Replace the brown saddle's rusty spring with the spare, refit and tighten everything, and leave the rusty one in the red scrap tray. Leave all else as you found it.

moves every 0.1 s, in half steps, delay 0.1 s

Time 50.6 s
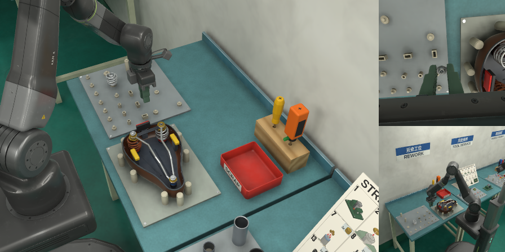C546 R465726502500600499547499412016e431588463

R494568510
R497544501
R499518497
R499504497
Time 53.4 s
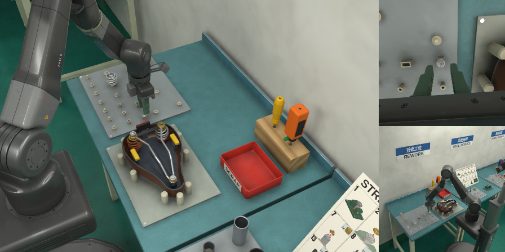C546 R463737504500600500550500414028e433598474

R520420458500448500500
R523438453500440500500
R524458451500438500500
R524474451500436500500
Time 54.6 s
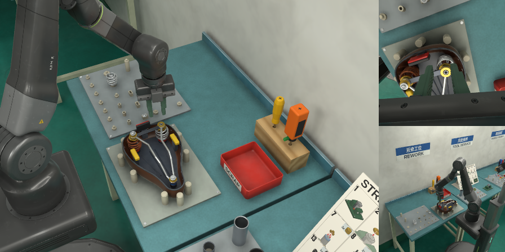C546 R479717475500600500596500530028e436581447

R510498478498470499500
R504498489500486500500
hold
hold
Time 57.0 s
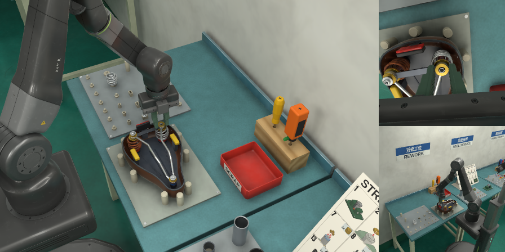C546 R481724471500600500594500535023e442584450

R499498497500536500500
R498498499500532500500
R498498499500520500500
hold
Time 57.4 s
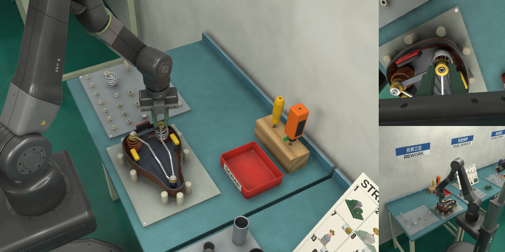C546 R481724471500600500599500511022e442584450

R499488497
R498476499
R485470505
R470470512
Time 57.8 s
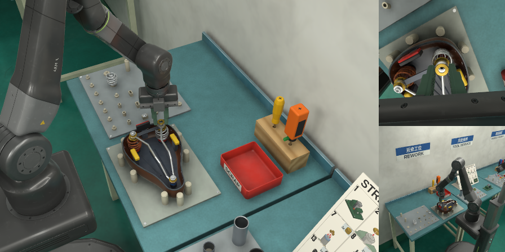C546 R480721471500600500600500510022e440583448

R445480526
R423492536
R411498540
R408500541
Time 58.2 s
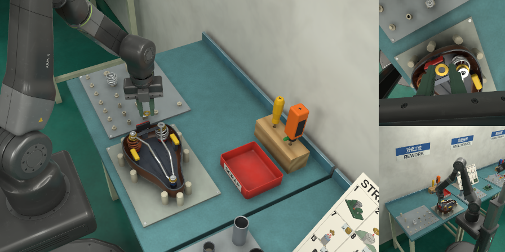C546 R467718478501600499600499510022e432580448

R407502543
R409508544
R414526540
R424546534
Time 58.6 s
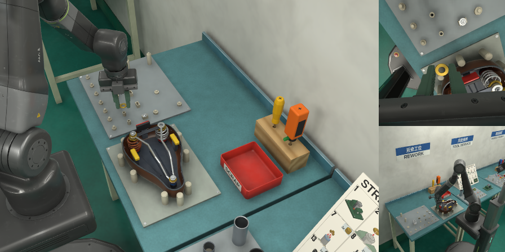C546 R445720488501600500600499510022e418580454

R446566524
R469574514
R487562506
R496540502
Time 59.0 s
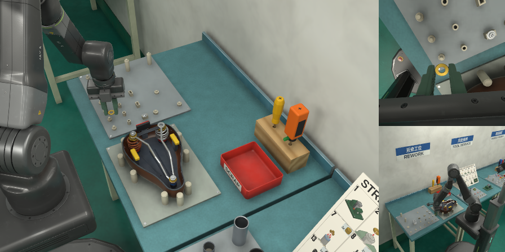C546 R437733492500600499600500510022e416587466

R499518497
hold
R499500497
hold
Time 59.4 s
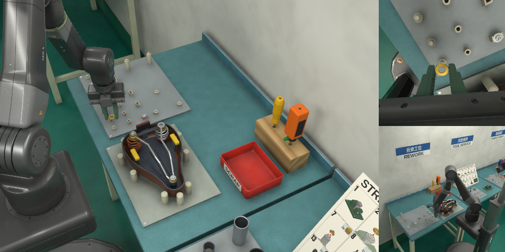C546 R437737492500600500600500510022e416591471

R501502498
R501512494
R502524492
R502532492
R502536492
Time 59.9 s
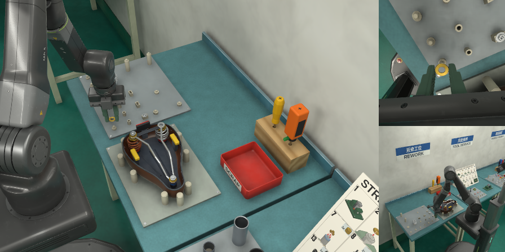C546 R437740492500600500600500510022e417593473

R501530494
R500520496
R499512497
R499510497
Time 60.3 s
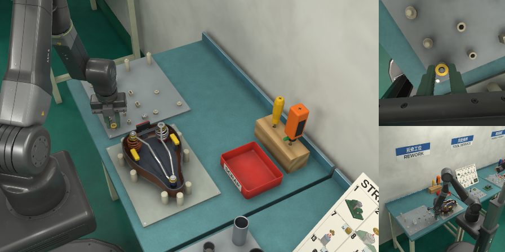C546 R438747491500600500600500510022e418598479

R501506498
hold
hold
hold
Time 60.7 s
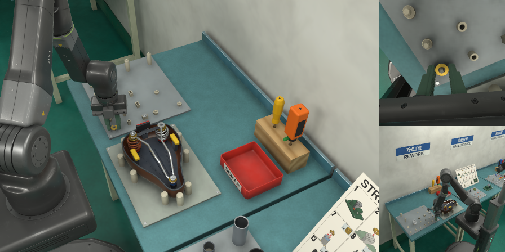C546 R438748491500600500600500510022e419600480

R499500497500500500510
R499500497500500500506
hold
hold
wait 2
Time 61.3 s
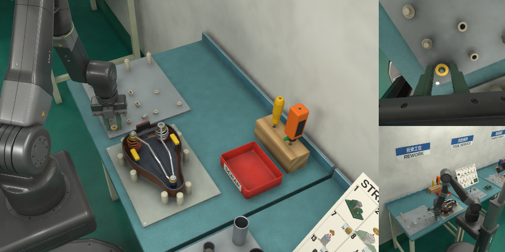C546 R438748491500600500600500510028e419600480

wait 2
R500484500
R501466498
R501442494
R504424489500498500500
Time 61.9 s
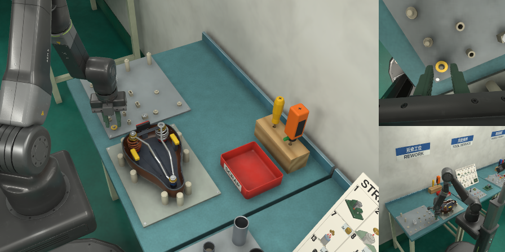C546 R438744491500600500600500510028e418597477

R512412479500492500500
R523412469500488500500
R534424455500484500500
R542438441500480500500
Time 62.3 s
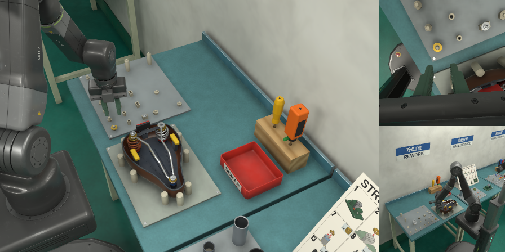C546 R441725486500600500599500516028e417583460

R548454431500476500500
R554470425500474500500
R556486424500474500500
R554494428498476499500
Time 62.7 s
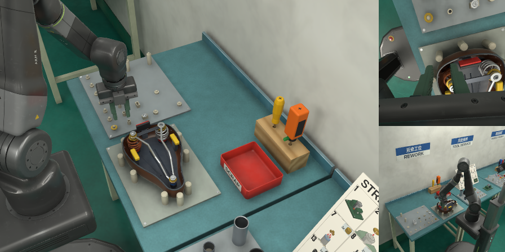C546 R452717471500600501594500534028e421576444

R541498443498480499500
R527500462498486499500
R513500482
R504500493500498500500
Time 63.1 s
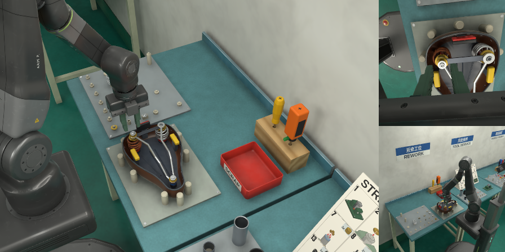C546 R460716460500600500589500546028e426574438

hold
hold
R498514499
R498530499
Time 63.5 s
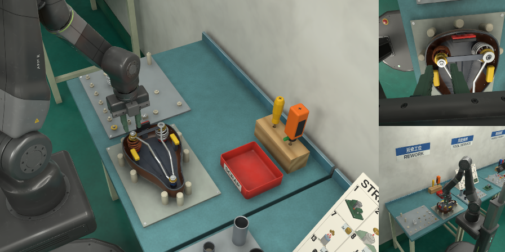C546 R460716460500600500589500546028e426574438

R500534500
R500526500
R498514499
hold
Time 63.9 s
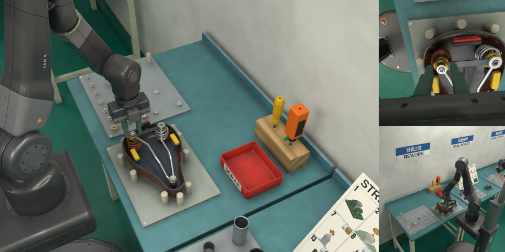C546 R460723460500600500589500546028e430578444

hold
R501500498500500500481
hold
hold
R498498499
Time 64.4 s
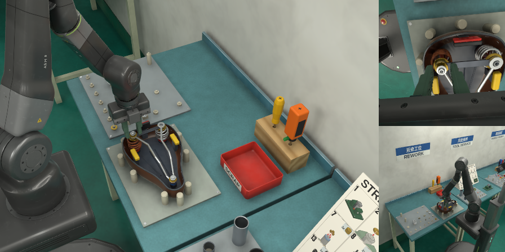C546 R460723460500600500589500546020e431578445

hold
hold
hold
R498488499501500498504
R499476502
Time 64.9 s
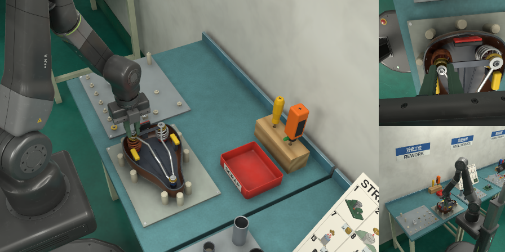C546 R460723460500600500589500546016e431578445

R497466512500500500500
R496464530
R495478560
R492492588
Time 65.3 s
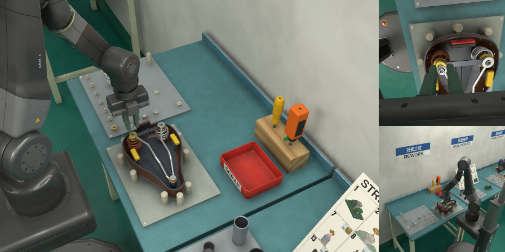C546 R460717463500600500589500546016e426575440

R490500603
R489500605
R489500605
R489500605
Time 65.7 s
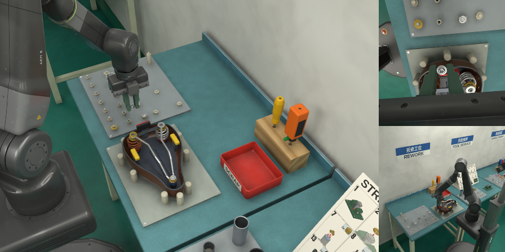C546 R458716484500600499589500546016e424579449

R490506603
R489516601
R490536592
R491558578
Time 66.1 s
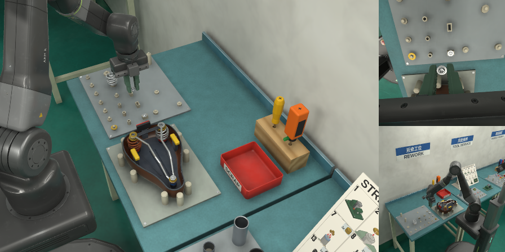C546 R456718507500600499589500546016e423585462

R495576553
R498582531
R500566512
R499542502
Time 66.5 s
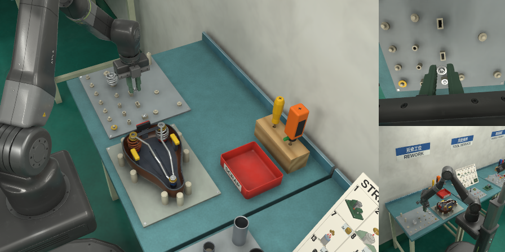C546 R454733520500600499589500546016e425598477

R499518497
hold
R499498497
hold
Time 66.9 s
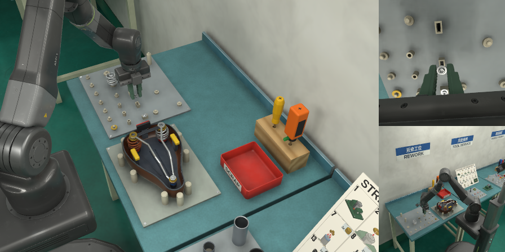C546 R454739521500600500589500546016e426602481

R499502497
R501514494
R504526489
R503528490
R502522497
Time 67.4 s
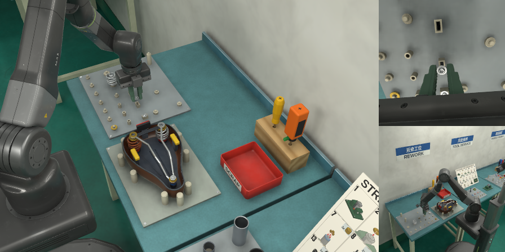C546 R455742520500600500589500546016e427604482

R501518498
R499514497
R499508497
hold
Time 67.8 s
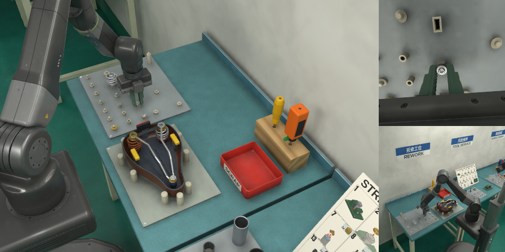C546 R455747520500600500589500546016e428607485

hold
R499498497500500500512
hold
hold
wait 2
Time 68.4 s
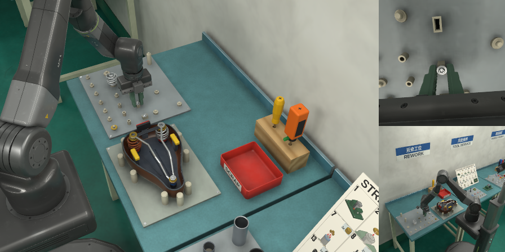C546 R455747520500600500589500546016e428607485

hold
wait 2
R499480497
R499458497
R501430491
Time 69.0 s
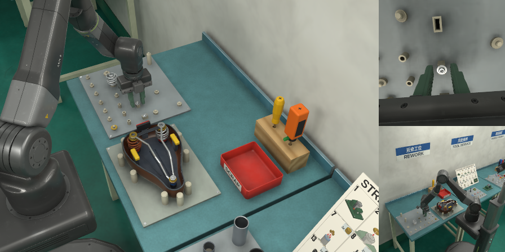C546 R455746520500600500589500546028e428606484

R501410479
R502404457
R504412438
R507432418
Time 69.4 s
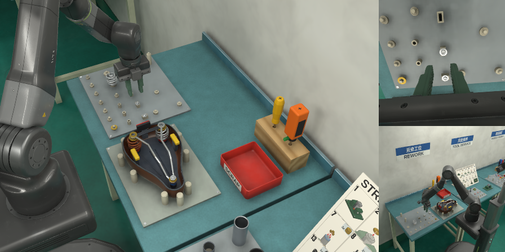C546 R455728515500600500589500546028e425593472

R507454402
R507476393
R508490388
R509496389500498500500
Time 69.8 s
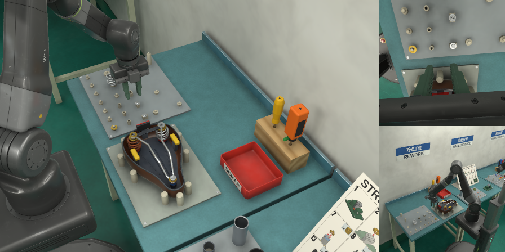C546 R457718495500600500589500546028e424582456

R509498389
R508500391
R508500400
R506498422
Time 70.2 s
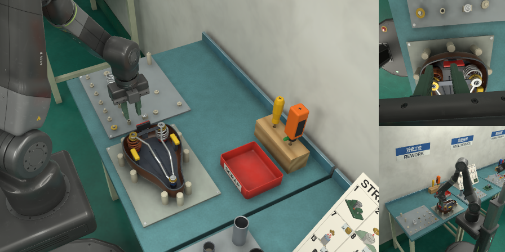C546 R459717472500600501588500547028e426577444

R504498449
R501500475
hold
hold
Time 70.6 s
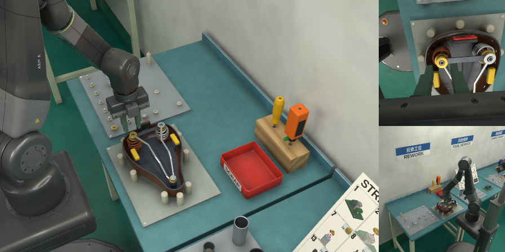C546 R460717460500600501588500547028e427575439

hold
hold
hold
R500514500
R500530500
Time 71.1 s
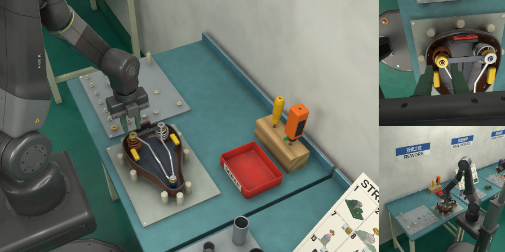C546 R460717460500600500588500547028e427575439

R500534500
R500526500
R500514500
hold
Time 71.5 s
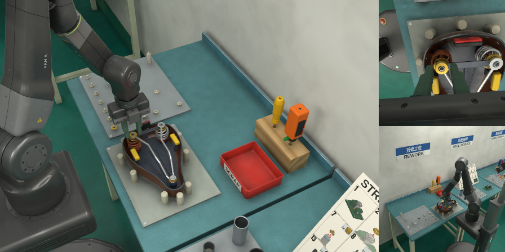C546 R460724460500600500588500547028e431579445

hold
R498498499500500500489
hold
hold
hold
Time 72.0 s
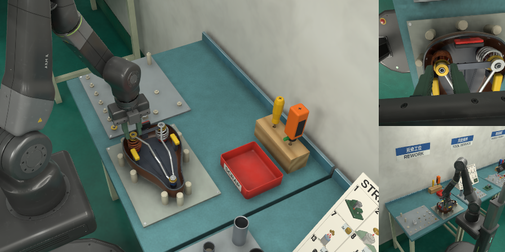C546 R460724460500600500588500547028e431579446

hold
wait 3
R501500498500484500500
R501500498500470500500
R500500500500466500500
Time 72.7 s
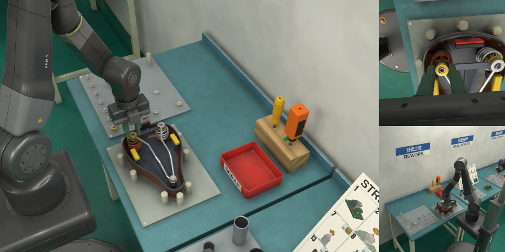C546 R460724460500600500586500551023e431579446

R500500500500466500500
R501498498501464498500
R499498497501468498500
R498500499500480500500
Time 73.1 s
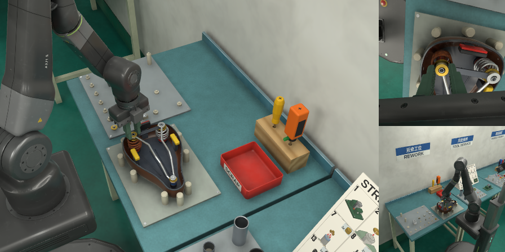C546 R460724460500600500570500572022e431579446

R498498499
R501488498
R498476499
R489470510
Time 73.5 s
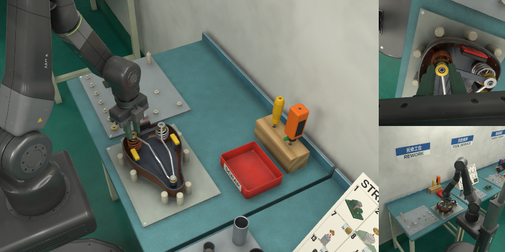C546 R460723460500600500563500578022e431578445

R479470527
R462482552
R448494572
R441498584
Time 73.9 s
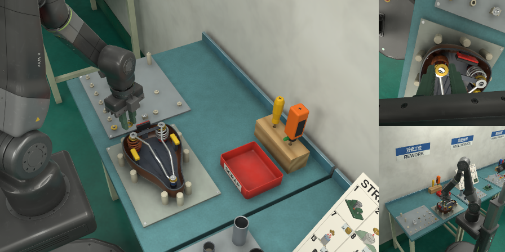C546 R456718467500600500563500577022e424576442

R440500586
R440502586
R440506586
R443522580
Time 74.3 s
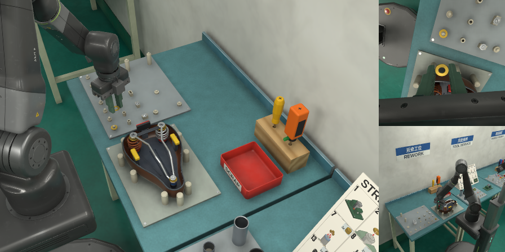C546 R443718485501600499563500577022e416578450

R450542573
R464564553
R477576531
R491564511
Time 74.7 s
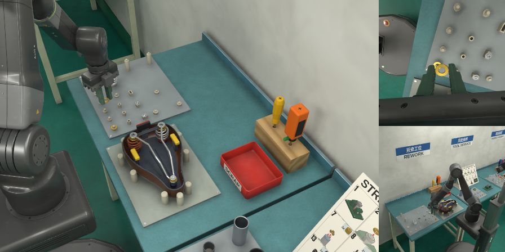C546 R432727501500600499563500577022e411586465

R498542503
R501520498
hold
hold
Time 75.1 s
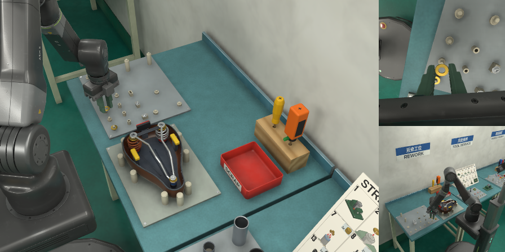C546 R431737503500600500563500577022e412593474

R499498497
R499500497
R502512497
R505524496
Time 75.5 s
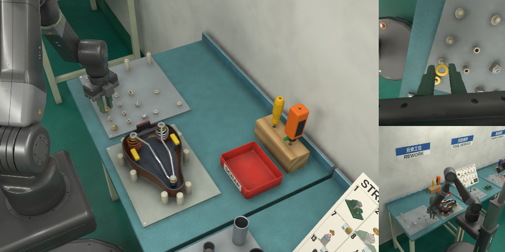C546 R431737503500600500563500577022e411593474

R506534494
R503536495
R503528495
R501518498
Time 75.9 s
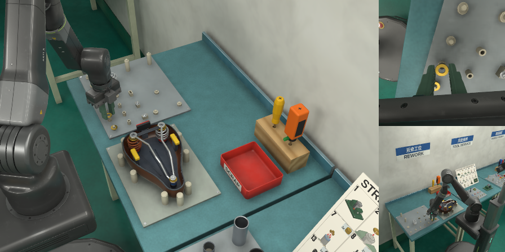C546 R432745502500600500563500577022e413598479

R499514497
R499512497
hold
hold
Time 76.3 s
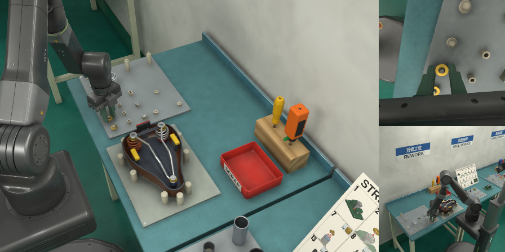C546 R432748502500600500563500577022e413601482

hold
R499500497500500500510
R499500497500500500506
hold
R500498500
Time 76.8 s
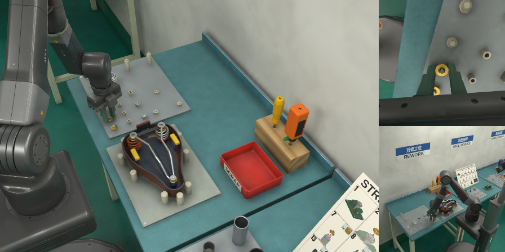C546 R432748502500600500563500577022e413601482

hold
hold
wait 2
R499482497
R500460496
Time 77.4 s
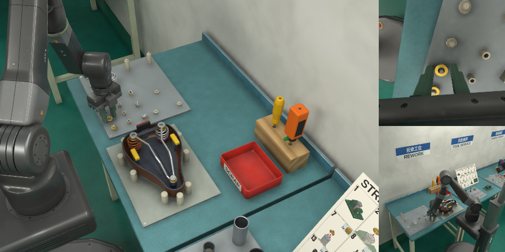C546 R432748502500600500563500577028e413601482

R504434493
R510414487500502500500
R521408473500504500500
R533412457500506500500
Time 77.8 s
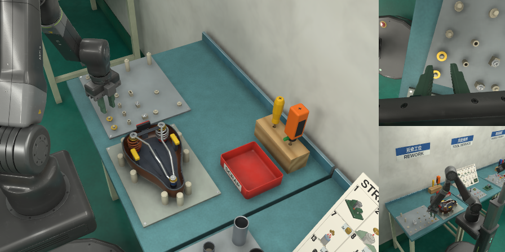C546 R434732500500600500564500577028e413591471

R544430440500510500500
R554450428500512500500
R561470420500512500500
R566486416498512499500
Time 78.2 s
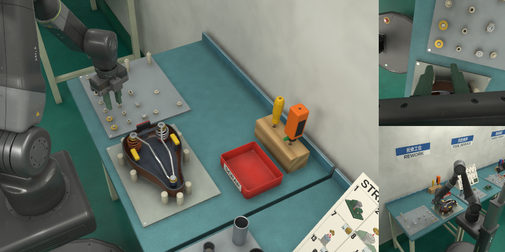C546 R444719487500600500570500572028e416579453

R567496414498512499500
R566498416500512500500
R566498416500514500500
R567500414498514499500
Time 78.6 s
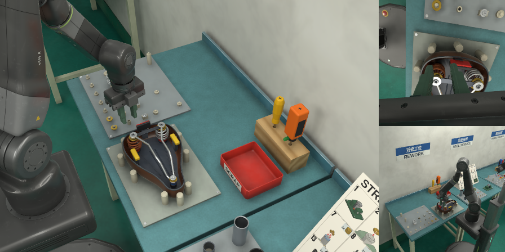C546 R458718468499600501576500565028e425576444

R567500414499512497500
R567500414499512497500
R567500414498512499500
R566502416498512499500
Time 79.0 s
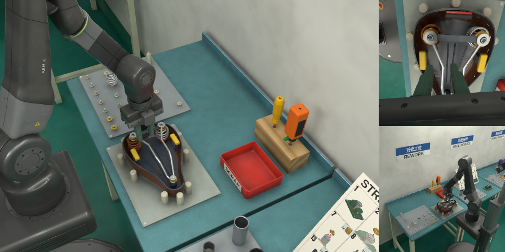C546 R472717450500600500582500557028e433576436

R566502416498514499500
R566504416498514499500
R560520426500510500500
R546536441500508500500
